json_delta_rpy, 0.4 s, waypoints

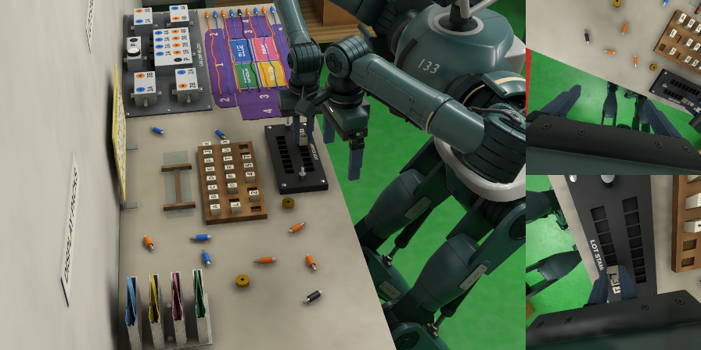R 310 -144 47, 0 0 -100, 98 -18 0, 19. L 360 188 239, 0 0 -100, 0 -100 0, 110. Base. Camera 830 1209 1083, -23 -75 -62, -95 31 -2

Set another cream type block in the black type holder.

{"right": {"position": {"x": -0.2, "y": 0.0, "z": -9.2}, "grip": 0.00}, "base": {"forward": -0.2, "left": -0.1, "turn_left": 0.0}}
